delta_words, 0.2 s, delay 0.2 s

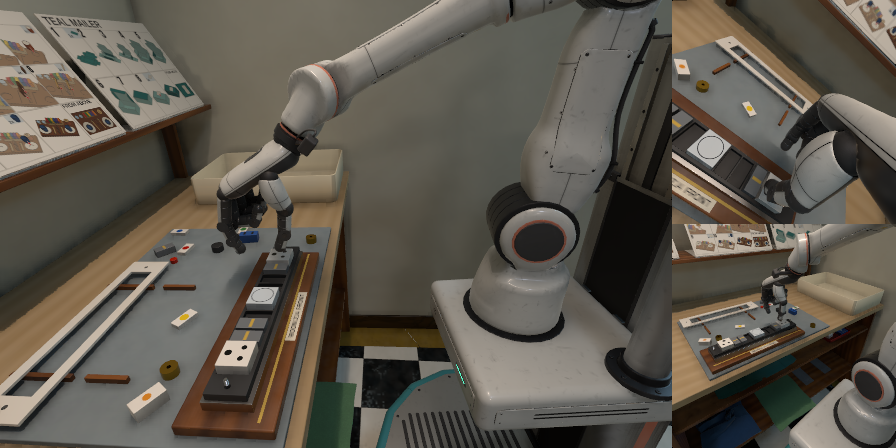R -163 320 579, 0 100 0, -100 0 1, 33, tips 21 29 177, 21 104 178, 9 61 105, -14 57 92, -31 56 83. Base. Camera 429, -3 45 89, 100 6 0

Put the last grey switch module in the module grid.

R left 89 up 3 away 51 ccw 13 open 1t499500500i500500500m500500500r500500501l501500502 B500500500
